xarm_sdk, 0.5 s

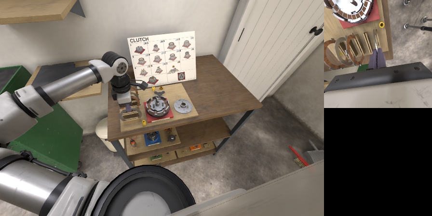R 644 15 127, -1 1 -100, -100 4 1, 1. Camera 244 -22 581, 61 -18 -77, -29 -96 0
arm.set_servo_cartesian([643.7, 15.3, 127.0, 179.6, 0.3, -92.6])
arm.set_gripper_position(11)

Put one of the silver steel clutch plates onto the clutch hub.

arm.set_servo_cartesian([648.0, -24.4, 191.3, 194.0, 6.9, -81.3])
arm.set_gripper_position(1)
